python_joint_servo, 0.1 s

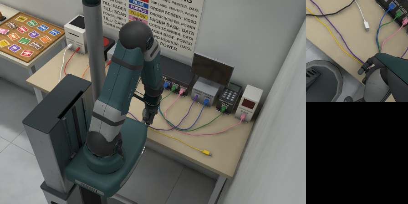R joints -84 26 136 18 0, 75 291 924, -6 -60 -80, 8 79 -61, 39, tips 15 10 116, 15 85 117, 6 43 74. Torso joints 711. Base. Camera 400 -502 2039, -23 63 -74, 91 41 6
arm.servo_j([-1.468, 0.446, 2.381, 0.319, -0.001])
arm.gripper.move(0.039)
arm.move_thumb(0.015, 0.010, 0.116)
arm.move_index(0.015, 0.085, 0.117)
arm.move_middle(0.006, 0.043, 0.074)
torso.move(0.711)
base.move(0.000, 0.000, 0.000)

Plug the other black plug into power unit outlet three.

arm.servo_j([-1.470, 0.447, 2.381, 0.320, 0.002])
arm.gripper.move(0.040)
arm.move_index(0.015, 0.084, 0.117)
arm.move_middle(0.006, 0.044, 0.074)
base.move(0.000, 0.000, 0.068)
